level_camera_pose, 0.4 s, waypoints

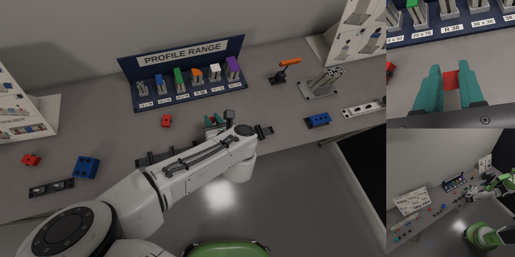R 65 562 255, -21 57 80, 97 0 25, 24. Base. Camera 653, 0 93 36, 100 0 0
R516640314479557580597500525024 B500500500

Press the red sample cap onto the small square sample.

R482635327479557580597500525013
